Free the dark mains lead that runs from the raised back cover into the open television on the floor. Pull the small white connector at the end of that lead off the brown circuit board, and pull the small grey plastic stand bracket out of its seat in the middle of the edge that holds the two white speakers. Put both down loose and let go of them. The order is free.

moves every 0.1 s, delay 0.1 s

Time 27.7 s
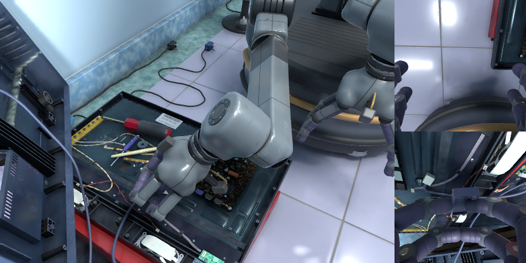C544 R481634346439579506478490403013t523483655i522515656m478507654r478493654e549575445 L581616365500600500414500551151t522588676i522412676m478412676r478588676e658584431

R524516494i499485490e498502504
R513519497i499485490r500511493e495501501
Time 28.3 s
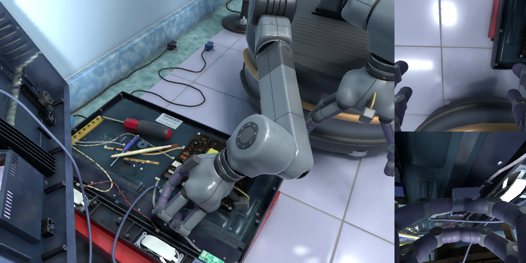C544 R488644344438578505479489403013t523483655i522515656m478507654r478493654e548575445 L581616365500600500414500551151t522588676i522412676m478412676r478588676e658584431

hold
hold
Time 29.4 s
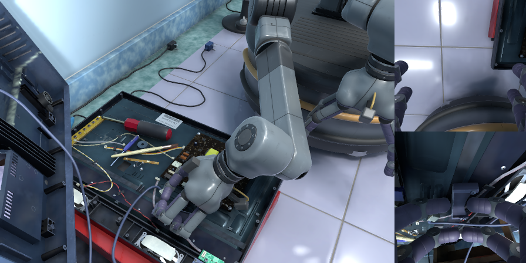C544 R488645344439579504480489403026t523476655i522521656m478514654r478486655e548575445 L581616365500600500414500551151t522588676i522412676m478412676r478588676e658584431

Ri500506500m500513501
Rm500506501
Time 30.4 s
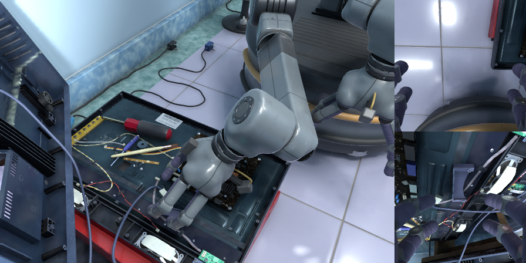C544 R490630346447585503480491402071t522455675i522545674m478545674r478455674e550577448 L581616365500600500414500551151t522588676i522412676m478412676r478588676e658584431

R509468513500500489500e502503506
R509474512501500490500e499501504
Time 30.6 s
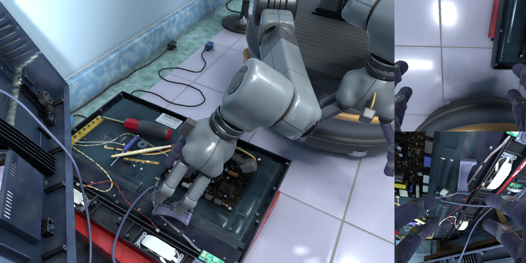C544 R493623349454589502480492402071t522455675i522545674m478545675r478455674e551578450 L581616365500600500414500551151t522588676i522412676m478412676r478588676e658584431

R507480509501500492500
R505484506501500494500
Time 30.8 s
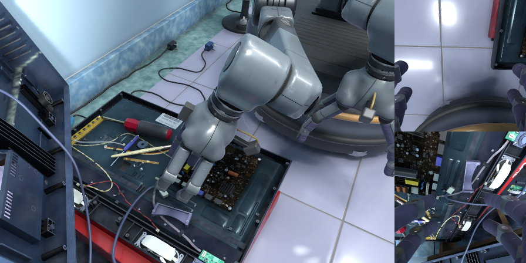C544 R495618351460592502480493402071t522455674i522545674m478545675r478455674e551578450 L581616365500600500414500551151t522588676i522412676m478412676r478588676e658583431

R503491503501500496500
R501497501
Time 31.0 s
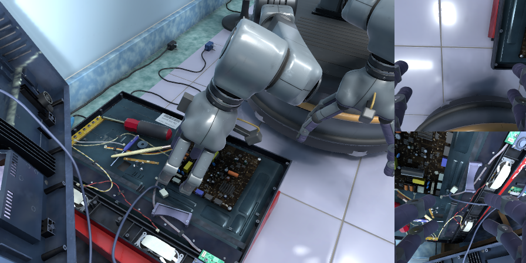C544 R495616352463593503480495402071t522455674i522545674m478545675r478455674e551577450 L581616365500600500414500551151t522588676i522412676m478412676r478588676e658584431

hold
hold
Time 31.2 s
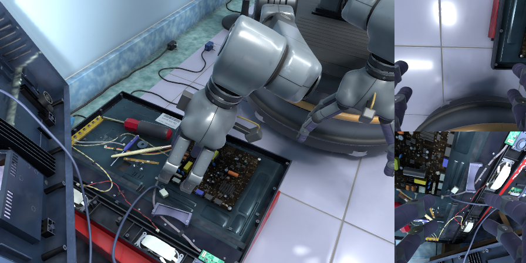C544 R495616352463593503480495402071t522455674i522545674m478545675r478455674e551577450 L581616365500600500414500551151t522588676i522412676m478412676r478588676e659584431

hold
hold
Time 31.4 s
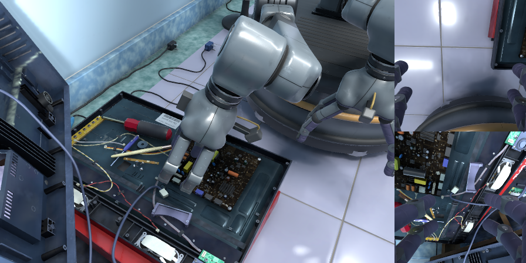C544 R495616352463593503479495402071t522455674i522545674m478545675r478455674e551577450 L581616365500600500414500551151t522588676i522412676m478412676r478588676e659584431

hold
hold
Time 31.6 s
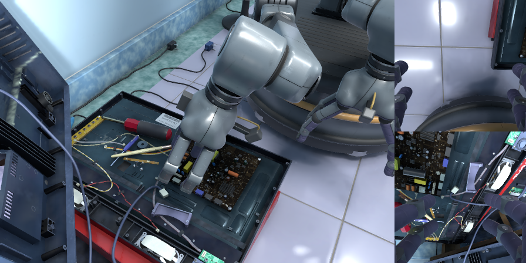C544 R495616352463593503479495402071t522455674i522545674m478545675r478455674e551577450 L581616365500600500414500551151t522588676i522412676m478412676r478588676e659584431

hold
hold
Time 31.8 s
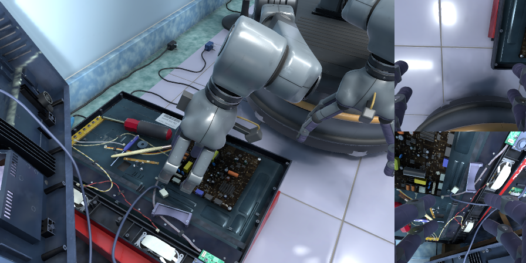C544 R495616352463593503479495402071t522455674i522545674m478545675r478455674e551577450 L581616365500600500414500551151t522588676i522412676m478412676r478588676e659584431

done
